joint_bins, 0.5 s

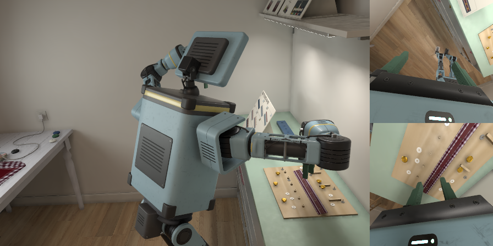R joints 115 68 -106 116 -93 79 -49, 417 -343 937, -1 1 -100, 99 13 -1, 44. L joints 145 62 -88 108 117 -115 52, 381 333 1241, 1 0 -100, 0 -100 0, 110. Torso joints 460. Base. Camera -610 -955 1670, 52 77 -37, 80 -59 -10

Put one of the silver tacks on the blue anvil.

106 123 128 54 132 109 169 44 139 129 118 125 131 128 124 255 128 128 128 128
